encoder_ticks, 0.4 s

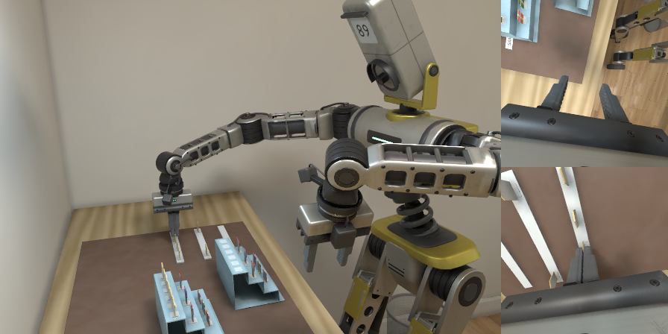R joints 82 45 -95 60 -89 78 -64, 548 -365 46, 0 0 -100, 98 -18 0, 0. L joints 111 57 -106 94 -60 85 -65, 444 243 221, -9 -33 -94, -98 18 3, 52. Torso joints 431. Base. Camera 856 816 605, -41 -86 -29, -90 43 -2
2984,2564,966,2735,1031,2936,1315,0,3315,2700,845,3118,1370,3011,1304,52,431,0,0,2048

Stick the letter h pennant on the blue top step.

2995,2568,968,2742,1031,2946,1318,0,3315,2700,845,3119,1370,3011,1304,52,431,0,0,2048
